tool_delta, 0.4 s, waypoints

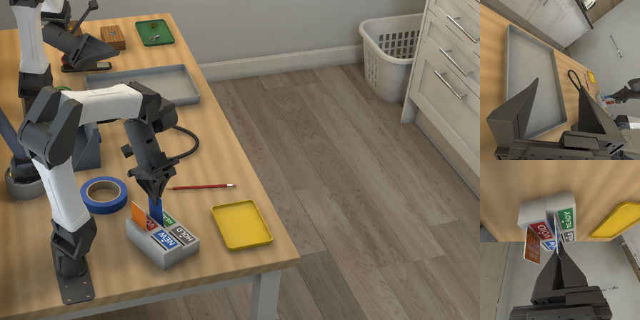R -127 1188 1357, 35 85 -40, 76 -1 65, 1. L -294 1154 1947, 89 32 -32, -7 -60 -79, 75. Camera 1283, 3 62 79, 100 -5 0

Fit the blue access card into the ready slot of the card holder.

R500500504500503500499 L500500500
